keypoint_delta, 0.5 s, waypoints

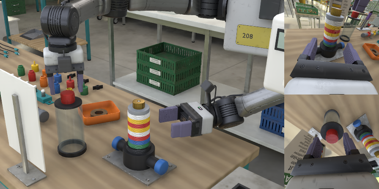R -196 389 906, 0 100 1, 97 0 24, 60. L 72 474 868, -95 0 -33, -33 0 95, 74. Base. Camera 582, 0 41 91, 100 0 0

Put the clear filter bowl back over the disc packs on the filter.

R501525500544501512455501490 L500500500500500501501500501 B500500500
